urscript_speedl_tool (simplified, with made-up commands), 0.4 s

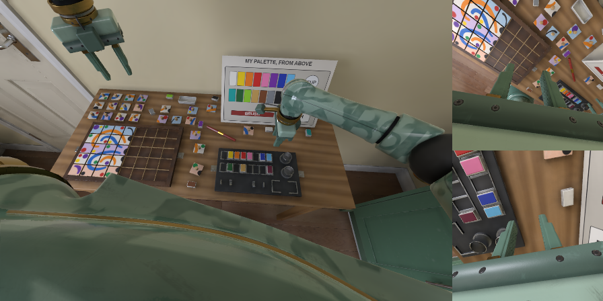R 186 521 326, 1 100 0, 7 -1 100, 37. L -284 286 383, 0 100 -1, 93 0 37, 44. Base. Camera 583, 0 88 47, 100 0 0

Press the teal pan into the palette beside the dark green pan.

right: speedl(in_tool([-0.266, 0.130, 0.010, 0.02, 0.00, 0.04]), a=5)
right: rq_move(169)
left: speedl(in_tool([0.000, 0.000, 0.000, 0.00, 0.00, 0.00]), a=5)
left: rq_move(154)
set_base([0.000, 0.000, 0.000])
